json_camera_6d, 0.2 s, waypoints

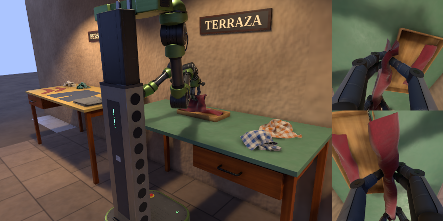R 215 -88 1783, 4 96 26, -70 22 -68, 0, tips 0 -9 144, 12 9 146, -12 7 146. L 107 -113 1887, 4 96 26, 61 -23 76, 0, tips 0 8 145, 12 -8 147, -12 -9 146. Base. Camera 1355, -4 -96 -26
{"right": {"position": [0.215, -0.088, 1.783], "rotation": [0.714, 0.156, -0.682, -0.699, 0.215, -0.682], "gripper": 0.000, "thumb": [0.000, -0.009, 0.144], "index": [0.012, 0.009, 0.146], "middle": [-0.012, 0.007, 0.146]}, "left": {"position": [0.107, -0.113, 1.887], "rotation": [-0.795, -0.130, 0.593, 0.606, -0.232, 0.761], "gripper": 0.000, "thumb": [0.000, 0.008, 0.145], "index": [0.012, -0.008, 0.147], "middle": [-0.012, -0.009, 0.146]}, "base": [0.000, 0.000, 0.000]}

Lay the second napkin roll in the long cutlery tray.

{"right": {"position": [0.245, -0.101, 1.803], "rotation": [0.711, 0.157, -0.685, -0.701, 0.228, -0.676], "gripper": 0.000, "thumb": [0.000, 0.005, 0.137], "index": [0.012, -0.001, 0.141], "middle": [-0.012, -0.005, 0.141]}, "left": {"position": [0.137, -0.125, 1.907], "rotation": [-0.795, -0.128, 0.594, 0.605, -0.247, 0.757], "gripper": 0.000, "thumb": [0.000, -0.009, 0.136], "index": [0.012, 0.005, 0.140], "middle": [-0.012, 0.004, 0.141]}, "base": [0.000, 0.000, 0.000]}
